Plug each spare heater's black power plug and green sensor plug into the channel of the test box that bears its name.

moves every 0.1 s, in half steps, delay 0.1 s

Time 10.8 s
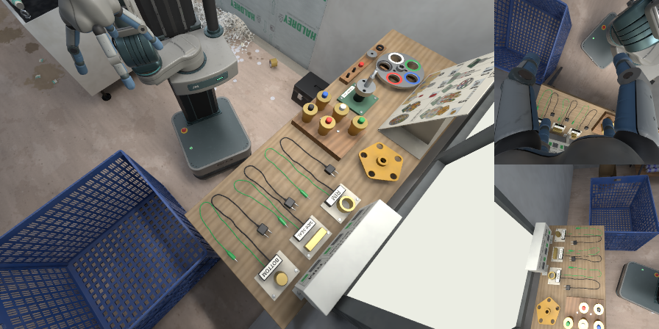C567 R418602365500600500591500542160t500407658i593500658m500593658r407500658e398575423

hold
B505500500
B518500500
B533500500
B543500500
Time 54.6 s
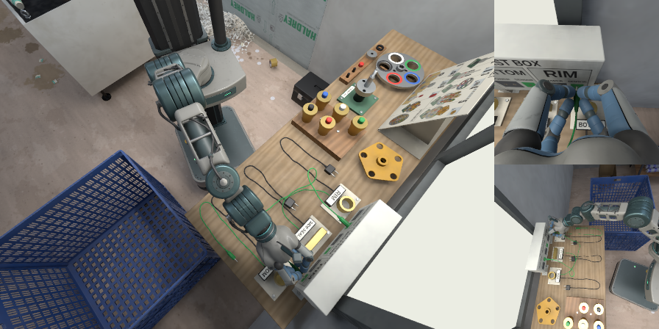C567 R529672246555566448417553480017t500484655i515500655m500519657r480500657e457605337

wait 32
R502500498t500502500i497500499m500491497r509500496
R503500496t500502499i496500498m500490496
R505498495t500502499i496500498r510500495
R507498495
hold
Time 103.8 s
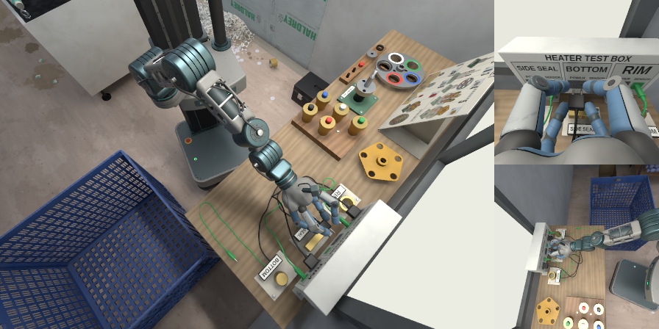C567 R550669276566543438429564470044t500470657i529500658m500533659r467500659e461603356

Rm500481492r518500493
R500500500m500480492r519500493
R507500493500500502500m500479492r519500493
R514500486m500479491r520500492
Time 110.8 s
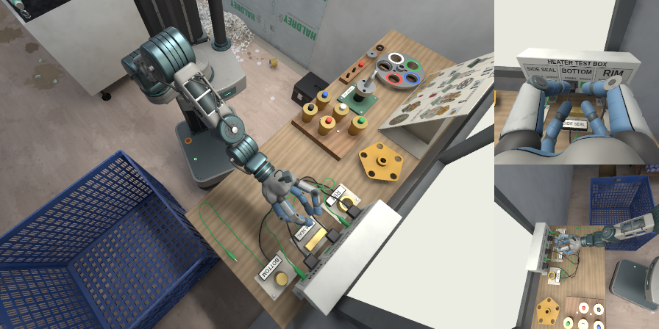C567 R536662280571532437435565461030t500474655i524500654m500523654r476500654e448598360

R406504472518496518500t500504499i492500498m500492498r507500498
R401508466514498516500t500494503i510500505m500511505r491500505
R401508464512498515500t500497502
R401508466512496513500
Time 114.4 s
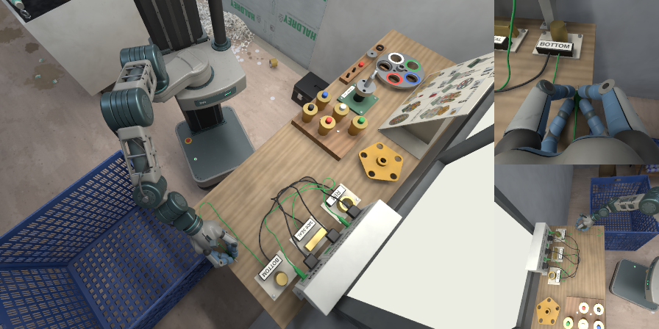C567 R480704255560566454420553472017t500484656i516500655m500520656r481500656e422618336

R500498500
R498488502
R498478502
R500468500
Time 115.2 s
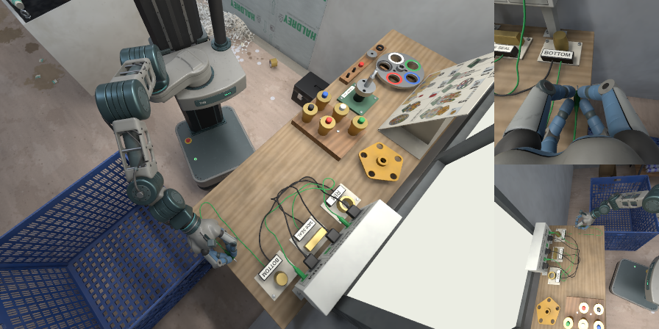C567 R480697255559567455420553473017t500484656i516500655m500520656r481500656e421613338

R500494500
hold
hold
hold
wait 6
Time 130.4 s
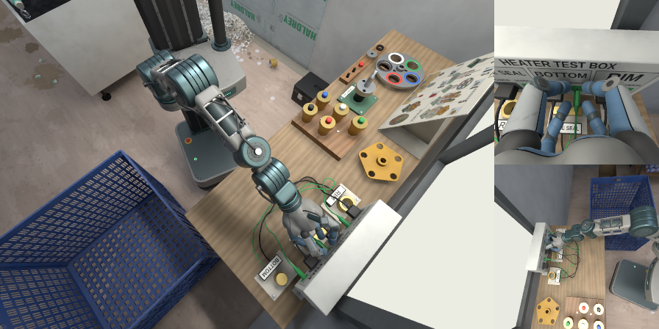C567 R547672263559560445421556476037t500472657i527500658m500528657r473500657e463605347

R487512510477502477500i501500500e478522515
R487514512477502475500i498500499e489526507
R489516511477502475500i496500499
R491518509475502475500
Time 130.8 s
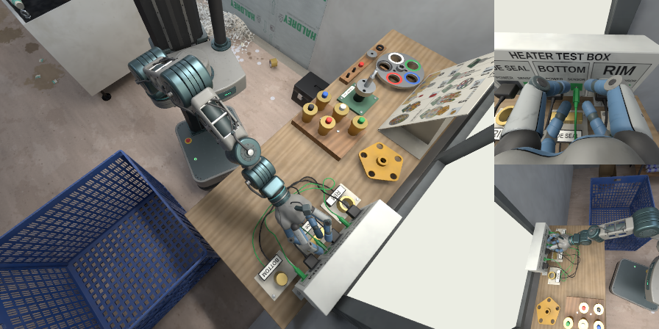C567 R545673265566539436431565468038t500472657i531500658m500528657r472500657e459609350

R491518509475502475500
R491520509477502477500
R493518505481502480500
R496514502484502484500
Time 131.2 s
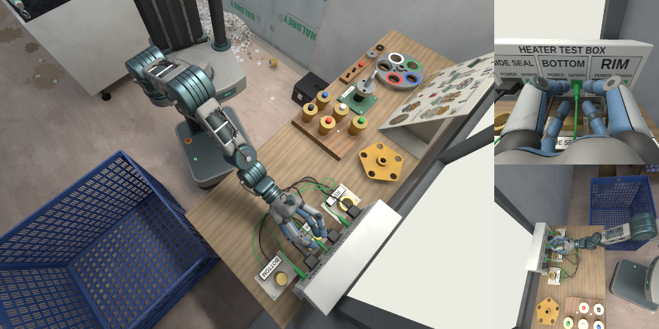C567 R543676267570515430442569457038t500472657i529500658m500528657r472500657e460617350

R500510502488502487500
hold
hold
hold
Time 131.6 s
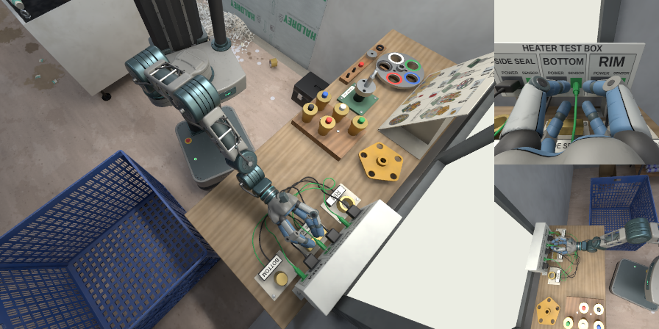C567 R542678267570503429448570452038t500472657i528500658m500528657r472500657e462623349

Rm500500501
Rt500505500i494500499m500496500r505500500
R500500500502498500500i494500500m500495500
Rt500505500m500494500r505500500
Rt500505500i495500500m500495500r505500500
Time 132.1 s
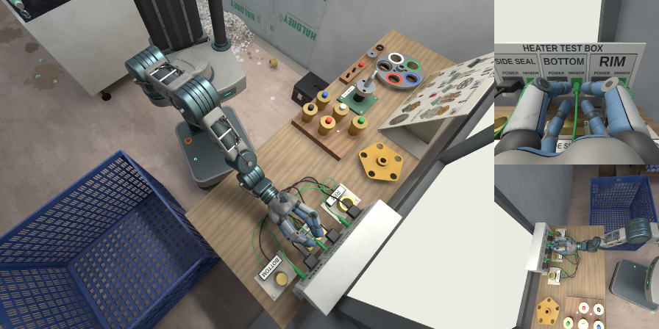C567 R542678267570504429448571452030t500476657i524500657m500524657r476500657e461623349

Rt500505500i495500500m500495500r505500500
Rt500505500i495500500m500495500r505500500
Rt500505500i495500500m500495500r505500500
Rt500505500i495500500m500495500r505500500
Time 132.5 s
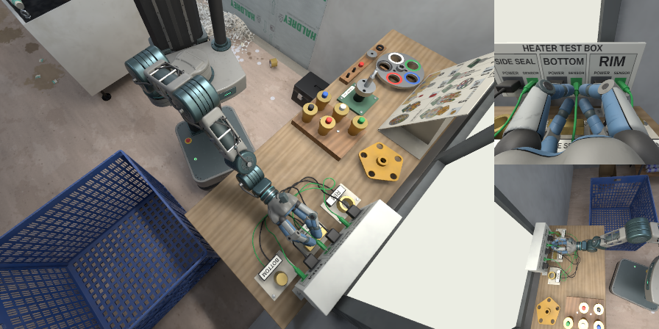C567 R542678267570504429448571452018t500482657i519500658m500519658r481500657e461623349

Rt500505500i495500500m500495500r505500500
Rt500505500i495500500m500495500r505500500
R500498498t500505500i495500500m500495500r505500500
R502496498t500505500i494500500m500494500r505500500
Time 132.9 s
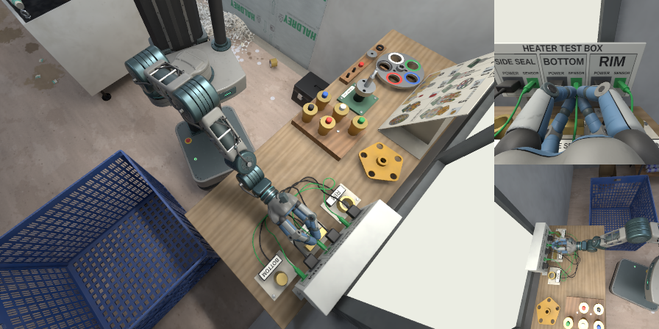C567 R542678267571504429448571452007t500487658i513500658m500513658r487500658e461623349

R502496498t500500499i499500500m500494500r505500500
R504494498t500499499i500500499m500498499r506500499
R505494495t500509496i488500494m500488494r511500494
R507494493t500522488i469500480m500471479r528500480
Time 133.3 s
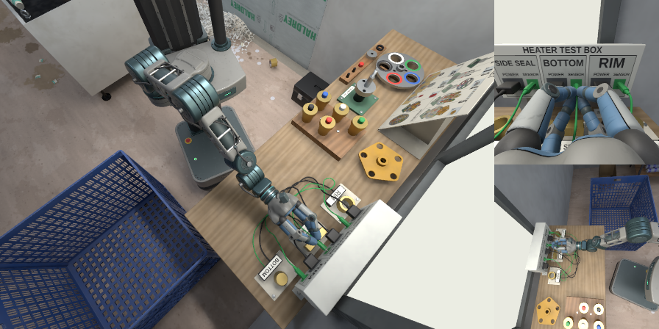C567 R543677267570504429448571452004t500488658i513500658m500511659r490500658e461623349

R511496489t500531479i456500463m500458463r541500463
R512498486t500532475i454500457m500455457r544500458
R514500486m500455458r543500459
R514500486i454500458
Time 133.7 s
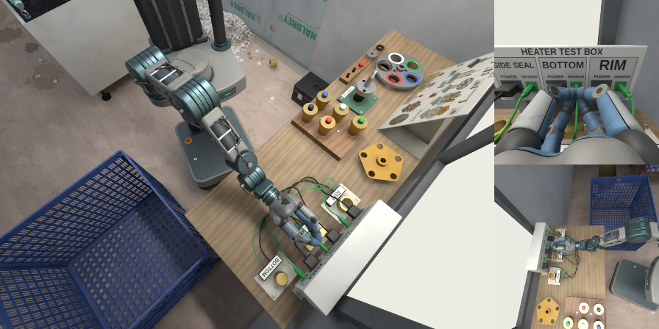C567 R544677266571504429448571452000t500491657i510500658m500509657r492500657e462623348

R512498486t500531476
R514498484
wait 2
R507500491
R503500496
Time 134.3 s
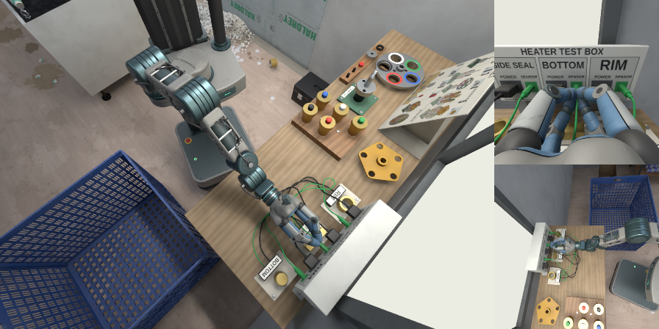C567 R544677266570504429448571452000t500491656i510500658m500509657r492500657e462623348

R500500500
R498500502t500531477i455500459m500456459r542500460
Rt500521485i466500472m500467472r532500473
R500500500t500501496i491500491m500492491r507500492
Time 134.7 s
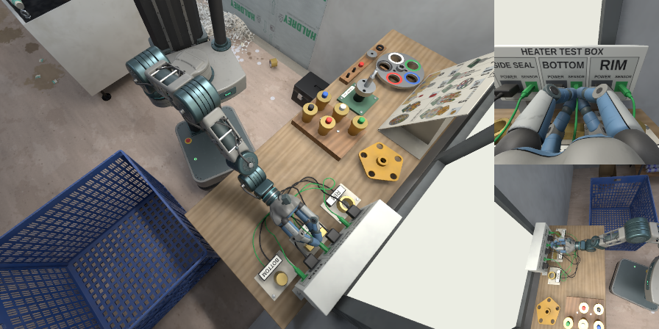C567 R544677266570504429448571452000t500491656i510500658m500509658r492500657e462623348

Rt500487500i511500499m500511499r487500500
R498500502t500485501i514500500m500515500r484500501
R495500505t500485502i515500501m500516502r483500502
R495500507t500492501i509500501m500515502r490500501
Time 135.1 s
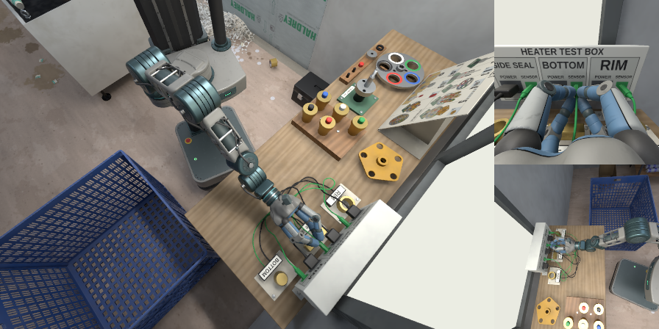C567 R544677266571504429448571452016t500482656i517500656m500516656r484500656e462623348

R491498509t500495501i506500501m500514501r494500501
R484492514m500511501
R478482519
R480474521m500503500r499500500
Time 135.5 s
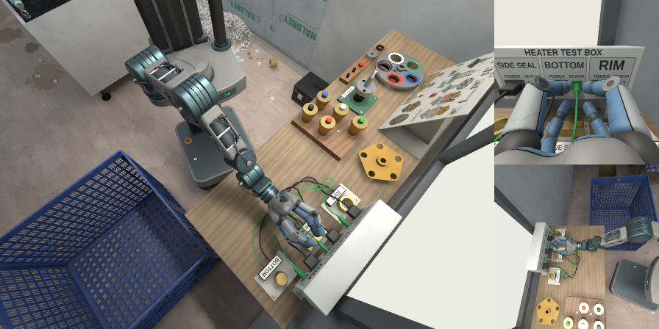C567 R542676268570504429448571452041t500473658i527500657m500533657r473500658e460621349

R486472514m500501500
R491476509m500498500
R495486505m500494500
Rm500493500
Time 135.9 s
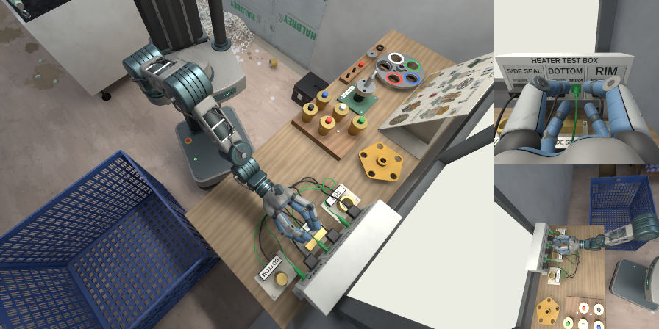C567 R538671271570504429448571452044t500472658i528500657m500535658r472500658e457616352

hold
hold
hold
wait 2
R489480511504500503500t500488500i512500500m500511500r488500500
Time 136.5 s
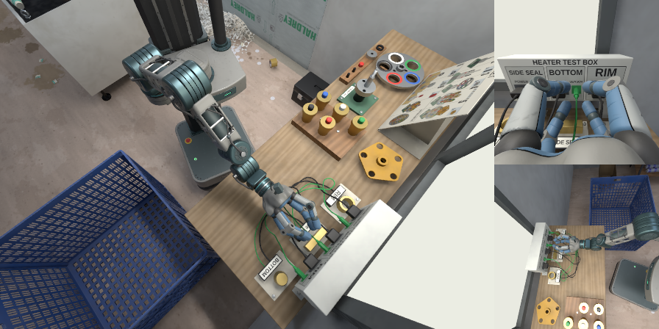C567 R538670271571504429448571452037t500472658i528500657m500528658r472500658e457615353

R475460525509500509500t500477500i524500500m500523500r476500500
R461438539514500514500t500476500i525500500m500525500r475500500e446424551
R457432546516500516500
R459436541516500516500
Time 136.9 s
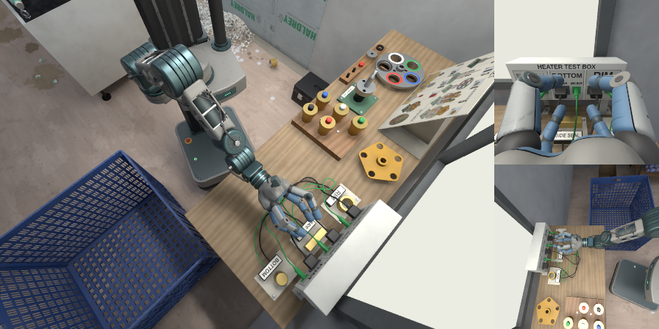C567 R534663276570512430444570456075t500452658i546500658m500546658r454500658e451605359

R468450534514500512500
R480468521509500509500
R489480511505500505500
R495492505
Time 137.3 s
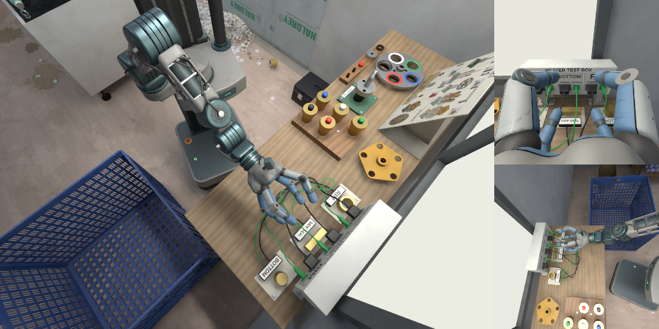C567 R527652283568524431438569463089t500446658i554500658m500554658r446500658e441593368

hold
hold
hold
hold
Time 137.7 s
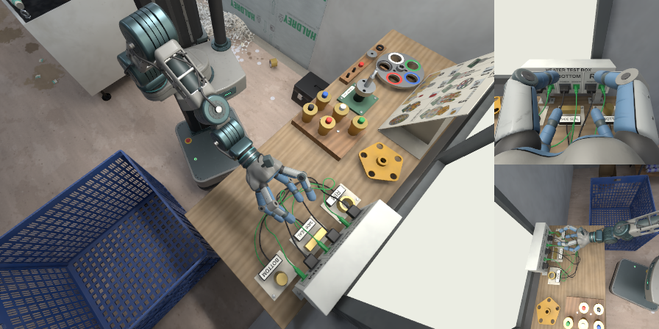C567 R526651284568526431437568463089t500446658i554500658m500554658r446500658e440592369

hold
hold
hold
hold
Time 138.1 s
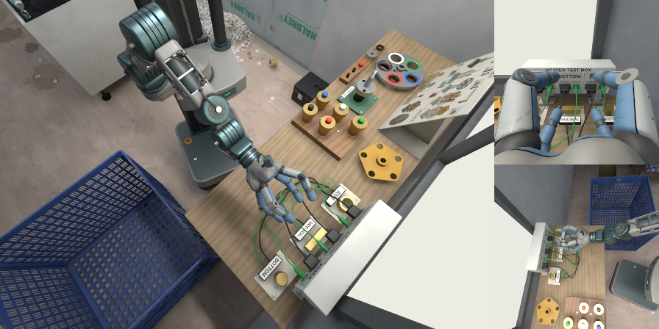C567 R526651284568526431437568463089t500446658i554500658m500554658r446500658e440592369

hold
hold
hold
hold
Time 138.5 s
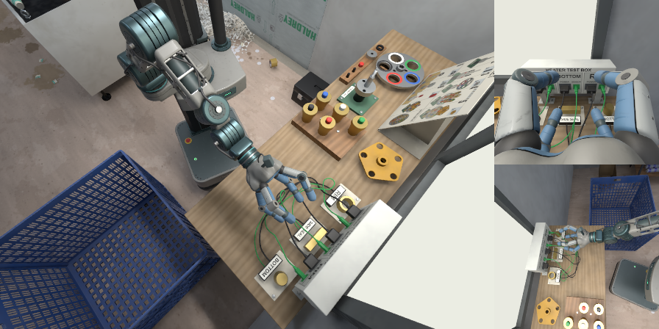C567 R526651284568526431437568463089t500446658i554500658m500554658r446500658e440592369

done
